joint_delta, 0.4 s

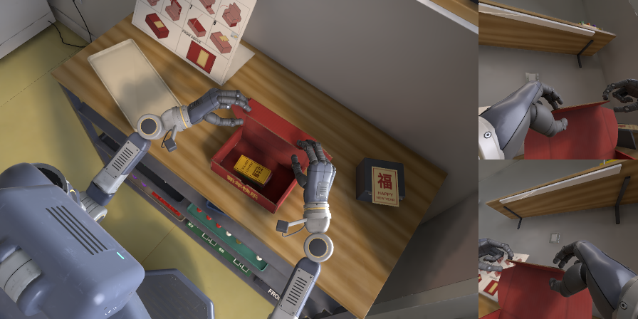R joints 46 29 -53 95 104 -30 -46, 581 -72 1044, 50 80 -34, 52 4 85, 30, tips 14 24 124, 24 70 125, 6 68 125, -10 40 66, -21 39 59. L joints 43 19 -41 102 89 -33 -39, 569 105 1043, 59 -73 -34, -53 -4 -85, 29, tips 14 -24 124, 23 -70 126, 6 -66 124, -10 -41 66, -21 -39 59. Torso joints 532. Base. Camera 104 -196 1889, 38 23 -89, 65 -76 8

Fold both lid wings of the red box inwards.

R611660422545324445943501t500500500i500500500m500501501r500500500l500500499 L563604517557299342909501t500500500i500500500m500497501r500500499l500500500 B500500500
